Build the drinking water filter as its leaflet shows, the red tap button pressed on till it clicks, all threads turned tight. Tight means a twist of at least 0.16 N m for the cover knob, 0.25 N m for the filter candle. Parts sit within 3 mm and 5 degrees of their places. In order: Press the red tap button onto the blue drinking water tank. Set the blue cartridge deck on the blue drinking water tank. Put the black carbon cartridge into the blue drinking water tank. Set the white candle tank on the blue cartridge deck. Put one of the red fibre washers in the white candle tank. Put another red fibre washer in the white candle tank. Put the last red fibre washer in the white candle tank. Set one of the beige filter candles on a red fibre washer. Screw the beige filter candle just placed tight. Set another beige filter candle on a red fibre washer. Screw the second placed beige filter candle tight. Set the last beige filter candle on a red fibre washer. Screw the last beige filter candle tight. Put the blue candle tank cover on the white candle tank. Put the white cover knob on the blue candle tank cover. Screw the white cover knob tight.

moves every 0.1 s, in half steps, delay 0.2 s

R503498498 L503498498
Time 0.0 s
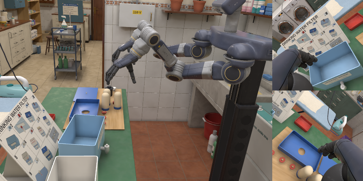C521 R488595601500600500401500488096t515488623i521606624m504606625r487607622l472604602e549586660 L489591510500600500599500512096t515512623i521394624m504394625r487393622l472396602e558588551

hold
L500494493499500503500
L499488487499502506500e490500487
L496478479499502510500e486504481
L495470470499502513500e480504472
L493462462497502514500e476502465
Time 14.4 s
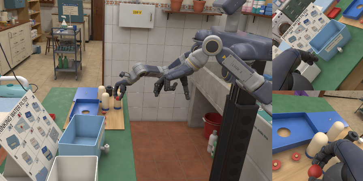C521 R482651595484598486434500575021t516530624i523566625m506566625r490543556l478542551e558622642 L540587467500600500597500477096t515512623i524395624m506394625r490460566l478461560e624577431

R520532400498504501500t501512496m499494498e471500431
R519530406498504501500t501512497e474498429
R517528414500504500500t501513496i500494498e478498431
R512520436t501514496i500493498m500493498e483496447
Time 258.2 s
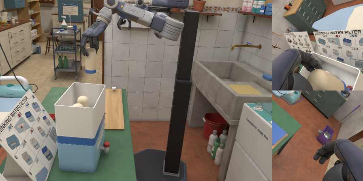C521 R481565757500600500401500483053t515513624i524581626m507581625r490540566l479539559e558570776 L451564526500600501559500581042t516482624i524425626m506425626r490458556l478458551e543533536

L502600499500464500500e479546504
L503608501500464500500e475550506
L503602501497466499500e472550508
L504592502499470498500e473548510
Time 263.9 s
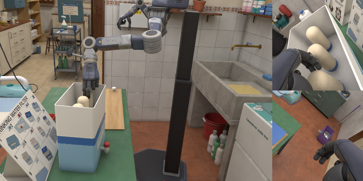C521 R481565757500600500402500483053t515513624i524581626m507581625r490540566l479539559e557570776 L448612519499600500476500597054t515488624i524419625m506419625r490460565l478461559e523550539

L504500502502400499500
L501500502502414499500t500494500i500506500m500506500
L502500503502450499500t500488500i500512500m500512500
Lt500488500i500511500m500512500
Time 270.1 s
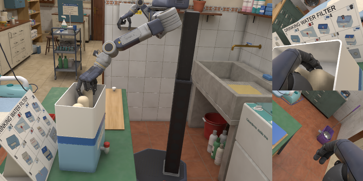C521 R481565757500600500402500483053t515513624i524581626m507581625r490540566l479539559e557570776 L449613520500600500584500554043t515482624i524425625m506425625r490459557l478458551e539522535

hold
hold
hold
Lt500486498i499507499m500507498
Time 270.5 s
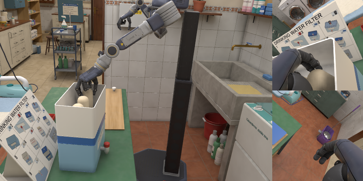C521 R481565757500600500402500483053t515513624i524581626m507581625r490540566l479539559e557570776 L448613520500600500593500537043t515482624i524425625m506425625r490458556l478458551e538518536

L502498499498498501500t500495499i500502499m500503499
L502498499498494501500t500501500i500499500m500499500
L503498501500490500500t500501500i500498500m500498500
L503498501502476499500t500502500i500496500m500496500e497502499
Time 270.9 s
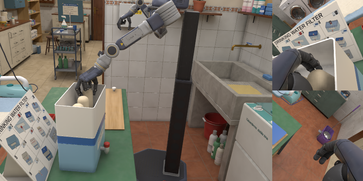C521 R481565757500600500402500483053t515513624i524581626m507581625r490540566l479539559e557570776 L448613520499600500592501538043t515483624i524425625m506425625r490458556l478458551e537517536

L503500501502462499500t500503500i500495500m500495500
L503500501500454500500t500504500m500496500r500502503l500501501
L501498502498452501500t500502500r500502506l501502505
L501498502500438500500r500500505l500501504e479532497
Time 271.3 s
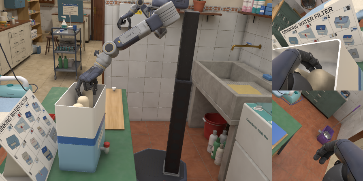C521 R481565757500600500402500483053t515513624i524581626m507581625r490540566l479539559e557570776 L448613520500600500582500557052t515487624i524420625m506420626r490458556l478458551e537518536

L501498502500416500500r500500503l501502504e454530498
L500498500500404500500r500500502l501502503e433528502
L500500500500402500500r500500502l501501503
L501500502500400500500r500500502e414530514
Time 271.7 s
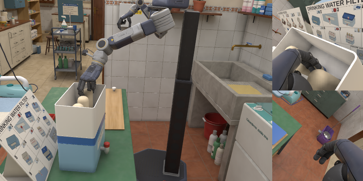C521 R481565757500600500401500483053t515513624i524581626m507581625r490540566l479539559e557570776 L448612520499600500541500591055t515488624i524419625m506419626r490459562l478461556e532525535

L504500502502400499500r500500502
L504500502502402499500r500500502l500500501e414530525
L504500502502402499500
L502498503502400499500
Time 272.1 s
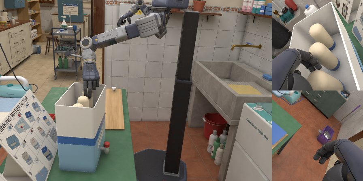C521 R481565757500600500402500483053t515513624i524581626m507581625r490540566l479539559e557570776 L448612519499600500467500594055t515488624i524419625m506419626r490459565l479461558e515532537

L502500503502402499500t500498500i500502500m500502500e427530538
L502500503502432499500t500490500i500510500m500510500
L503500501500470500500t500488500i500512500m500512500
Lt500496500i500503500m500501499
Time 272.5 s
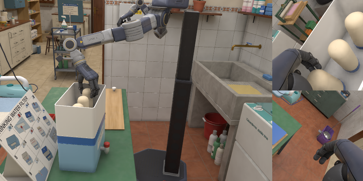C521 R481565757500600500401500483053t515513624i524581626m507581625r490540566l479539559e557570776 L448612520499600500412499548052t515487624i524420625m506420626r490459566l478462559e499539544

L503498501500504500500t501496499m500501498l500499500
L501500502500534500500t502488498i499502499m500504498r500500497l501499498
L501498502500574500500t502483497i499506499m500507498e544478472
L503498501498596501500i499507499r500500497l501499497
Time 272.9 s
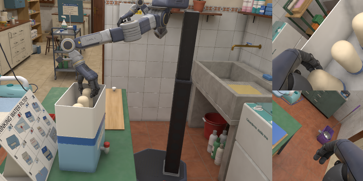C521 R481565757500600500402500483053t515513624i524581626m507581625r490540566l479539559e558570776 L448612520499600500410500543045t515484625i524424626m506423625r490459566l478461559e497540546

L504498500498600501500t500484497i499510498m500510498r500500497e571466467
L503498498500600500500l500500498
L502498499500600500500r500500497l500500498e573466478
L502498499500600500500t500483497l500500498
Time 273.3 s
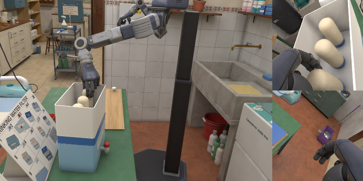C521 R481565757500600500402500483053t515513624i524581626m507581625r490540566l479539559e557570776 L448613520499600500463500593042t516482624i524425625m506424625r490459562l479460556e510534539

L502498499500600500500i499508499r500499497l500499498e580468488
L502498499498600501500
L502498499499600503500r500499498l500499498e570466499
L502498499501582502500
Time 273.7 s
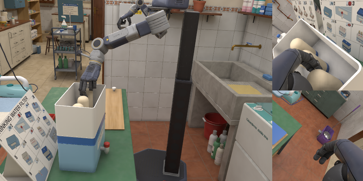C521 R481565757500600500402500483053t515513624i524581626m507581625r490540566l479539559e557570776 L448613520501600500538500593042t516482624i524425625m506425625r490459558l478459553e527527535

L502498499501554502500
L502498499501538502500t499483497r500499499l500499499e498466504
L502498499500534500500
L502498499500534500500e484466505
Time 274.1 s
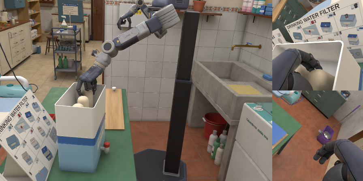C521 R481565757500600500401500483053t515513624i524581626m507581625r490540566l479539559e557570776 L448613520500600500580500559042t516482624i524425625m506425625r490458557l478459551e537521535

L502498499499532503500
L501498497499520503500e498494501
hold
L502498499
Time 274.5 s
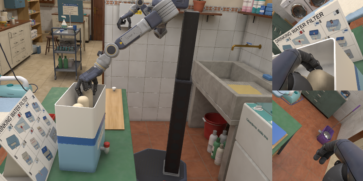C521 R481565757500600500402500483053t515513624i524581626m507581625r490540566l479539559e557570776 L448613520499600500592500539042t515482624i524425625m506425625r490457556l478458551e535514536

hold
Lt499487498i500506499m500506499
Lt500495500i500502500m500502500
L502498499500498500500t500501500i500499500m500499500
L502498499500496500500t500502500i500498500m500498500
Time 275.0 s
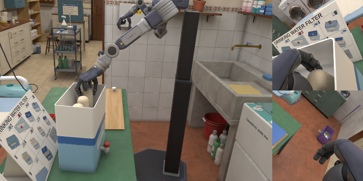C521 R481565757500600500402500483053t515513624i524581626m507581625r490540566l479539559e557570776 L448613520500600500593500538043t515483624i524425625m506425625r490457556l478458551e534514536

L503498501500490500500t500503500i500496500m500497500
L503500501500478500500t500503500i500495500m500496500e494494501
L503500501500468500500t500503500m500496500r500501502l501502502
L503500501500464500500r500502506l501503504
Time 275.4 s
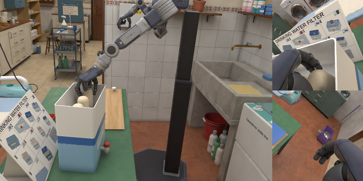C521 R481565757500600500402500483053t515513624i524581626m507581625r490540566l479539559e557570776 L448612520500600500591500541048t515486625i524423625m506423625r490457556l478458551e533512537

L503498501500464500500t500501500r500500505l500501504
L503498501500462500500r500501503l500501503
L501498502500444500500t500499500r500500502e479528497
L500498500500418500500r500500502l500500502e452526499
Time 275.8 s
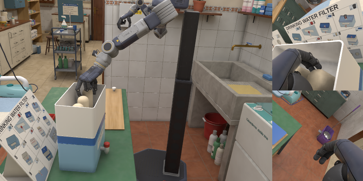C521 R481565757500600500402500483053t515513624i524581626m507581625r490540566l479539559e557570776 L448613520500600500580500560054t515488625i524419625m506419625r490459560l479460554e534517536

L500500500500404500500r500500502l500500502
L501500502500402500500r500500502e424532507
L502500503500402500500r500500502l501500502
L504500502499400498500r500500502e416532520
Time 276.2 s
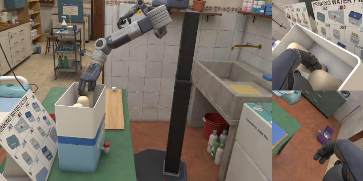C521 R481565757500600500402500483053t515513624i524581626m507581625r490540566l479539559e557570776 L448612519499600500532500595054t515488625i524419625m506419625r490459564l478460557e526523536

L504500502501400497500r500501501
L501498502502400499500l500500501e422532530
L502500503502402499500
L502500503502404499500t500499500i500502500m500502500
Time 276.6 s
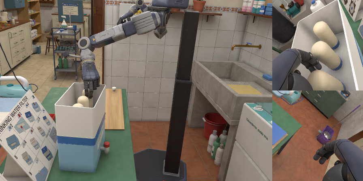C521 R481565757500600500402500483053t515513624i524581626m507581625r490540566l479539559e557570776 L448612519499600499458500591054t515488625i524419625m506419625r490459566l479461559e509530539

L502500503502430499500t500490500i500510500m500510500
L503500501500470500500t500488500i500512500m500512500
Lt500497500i499500500m500504500
L501498502501504502500t501496499i499501500m500501499l500500499
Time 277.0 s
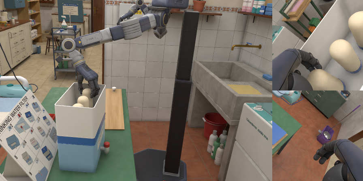C521 R481565757500600500402500483053t515513624i524581626m507581625r490540566l479539559e557570776 L448613520500600500411500545048t515485625i524423625m506422626r490460566l479461560e496538546

L501498502500534500500t502488498i499504499m500503498r500500497l500500497e513482490
L500498500498574501500t501483496i499508498m500507497l501500497
L502498499498594501500t500485497r500500497
L504498500500600500500t500483496i499511498m500511497r500500497l501499498e564464470
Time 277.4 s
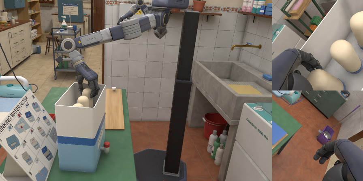C521 R481565757500600500401500483053t515513624i524581626m507581625r490540566l479539559e557570776 L448613520500600500414500552044t516482625i524424626m506423626r490460565l478461558e497536545

L504498500500600500500l500500498
L503498501500600500500i499510499r500500497l500500498e573462478
L503498501500600500500t500482497i499509499m501509498r500500497l500500498
L503498501500600500500e581466487
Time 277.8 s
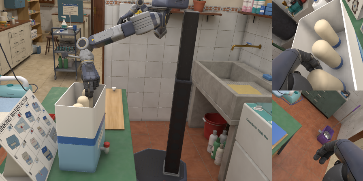C521 R481565757500600500402500483053t515513624i524581626m507581625r490540566l479539559e557570776 L448613520500600500472500596042t516482624i524425625m505425625r490460561l479460555e512529538

L503498501501600502500r500499498l500499498
L503498501501600502500e567468498
L503498501499580503500
L503498501499550503500r499499499l500499499
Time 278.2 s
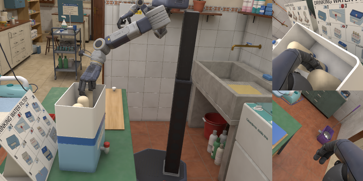C521 R481565757500600500402500483053t515513624i524581626m507581625r490540566l479539559e557570776 L448613520500600500547500588042t516482624i524425626m506424625r491460558l479460553e529522535

L502498499500534500500
L502498499500530500500e492470505
L503498501500530500500r500499499
L503498501500530500500
